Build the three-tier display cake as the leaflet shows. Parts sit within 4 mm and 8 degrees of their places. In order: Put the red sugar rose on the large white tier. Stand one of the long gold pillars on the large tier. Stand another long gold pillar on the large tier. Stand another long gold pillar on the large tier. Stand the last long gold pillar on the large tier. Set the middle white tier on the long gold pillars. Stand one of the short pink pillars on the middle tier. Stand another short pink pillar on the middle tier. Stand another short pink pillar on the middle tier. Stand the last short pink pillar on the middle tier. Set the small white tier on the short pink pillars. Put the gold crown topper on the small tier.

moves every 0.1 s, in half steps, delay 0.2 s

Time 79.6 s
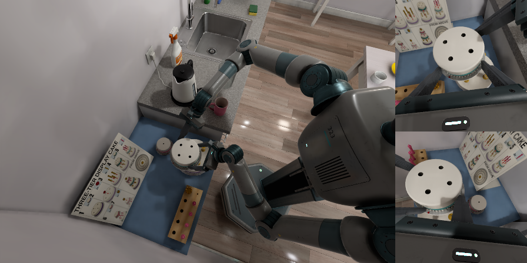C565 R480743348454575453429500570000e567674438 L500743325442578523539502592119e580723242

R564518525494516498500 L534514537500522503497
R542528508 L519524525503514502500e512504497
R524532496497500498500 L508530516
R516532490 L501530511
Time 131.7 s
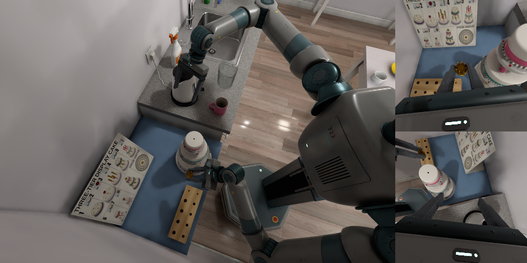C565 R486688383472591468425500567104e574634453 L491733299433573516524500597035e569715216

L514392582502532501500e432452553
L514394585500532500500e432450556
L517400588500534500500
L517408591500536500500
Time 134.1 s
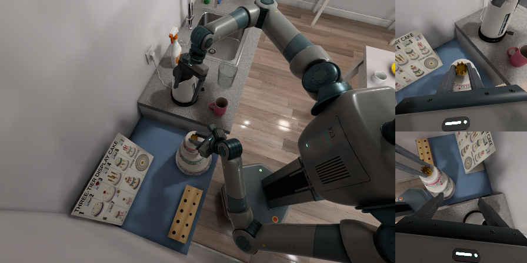C565 R486688383472591468425500567104e574634453 L497712338451572548570500571035e551703233

L504498498500502500540
L504498498500502500540
L503498500500500500540
L501498498500500500512
L504494498
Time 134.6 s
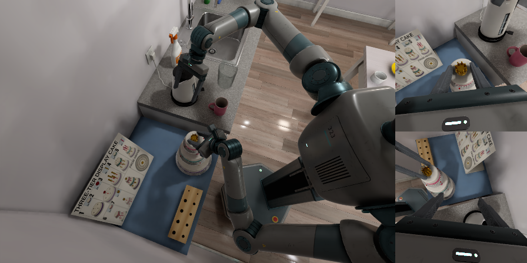C565 R486688383472591468425500567104e574634453 L497712338451572549571500571068e551703233

L512470489
L523446480
L546440468e492492491
L569452458e505506484
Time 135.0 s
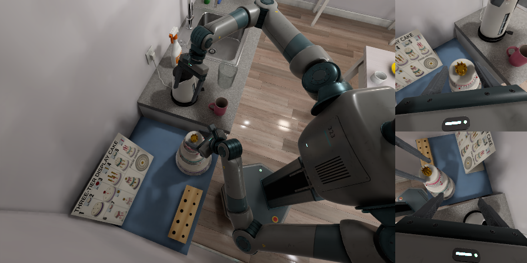C565 R486688383472591468425500567104e574634453 L498711338451572549571500571080e551703233

L588474450e521520476
L596494446e531528468
L598506448e537532466
L593510451e538530469
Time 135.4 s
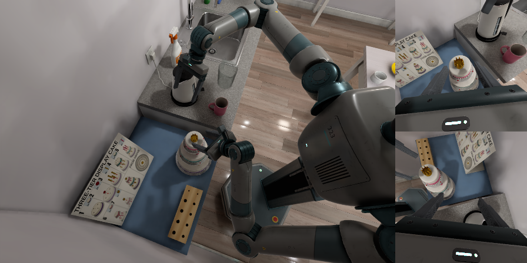C565 R486688383472591468425500567104e574634453 L507703332451572549571500571080e551703230

L574508462
L552506473
L531504484
hold
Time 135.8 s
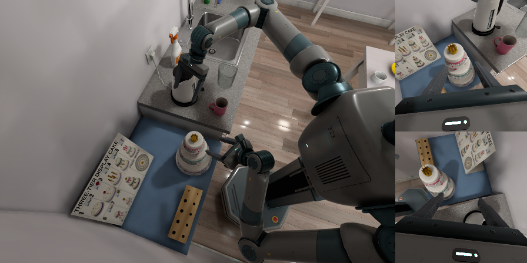C565 R486688383472591468425500567104e574634453 L522704324451572549571500571080e557708225

hold
hold
hold
hold
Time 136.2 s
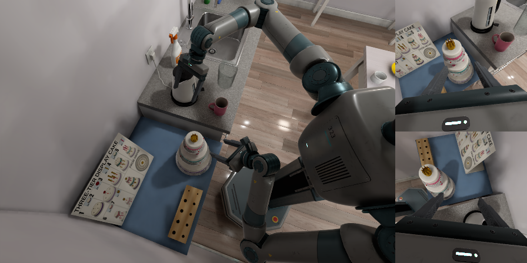C565 R486688383472591468425500567104e574634453 L525705322451572549571500571080e559709223

hold
hold
hold
hold
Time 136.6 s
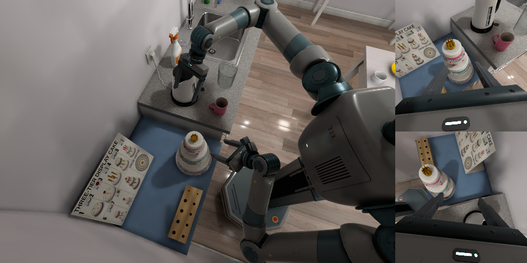C565 R486688383472591468425500567104e574634453 L525705322451572549571500571080e559709223

hold
hold
hold
hold
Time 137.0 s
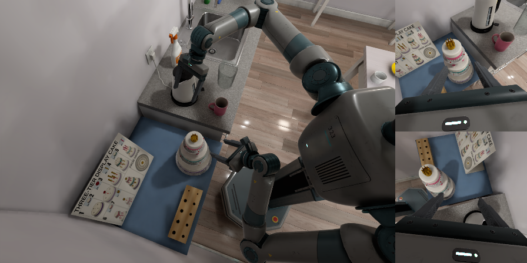C565 R486688383472591468425500567104e574634453 L525705322451572549571500571080e559709223

done
